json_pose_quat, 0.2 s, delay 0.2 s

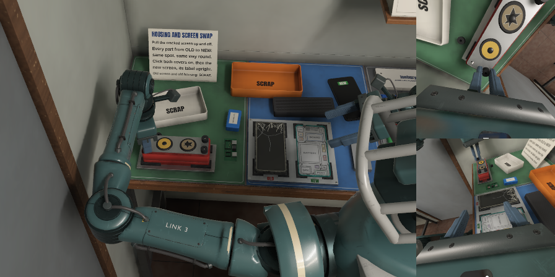R 365 4 148, 20 84 -51, 97 -24 0, 78. L 455 442 71, 0 0 -100, -99 -12 0, 16. Base. Camera -308 417 1010, 62 -11 -77, -17 -98 0
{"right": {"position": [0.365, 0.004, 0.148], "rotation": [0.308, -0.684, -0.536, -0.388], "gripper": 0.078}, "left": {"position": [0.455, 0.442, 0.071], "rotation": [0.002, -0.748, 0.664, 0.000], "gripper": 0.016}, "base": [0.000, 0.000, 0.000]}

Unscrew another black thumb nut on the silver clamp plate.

{"right": {"rotation": [0.309, -0.684, -0.536, -0.387]}, "left": {"position": [0.455, 0.441, 0.071], "rotation": [0.003, -0.962, 0.273, -0.003], "gripper": 0.007}}
